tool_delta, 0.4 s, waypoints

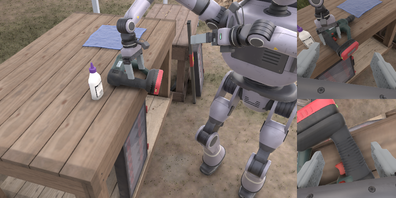R -70 611 946, 15 98 -13, -45 -5 -89, 86. L 187 395 800, -59 43 69, 81 32 50, 94. Camera 697, -2 63 77, 100 2 0

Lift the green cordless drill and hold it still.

R512490511504469473500 L500500500
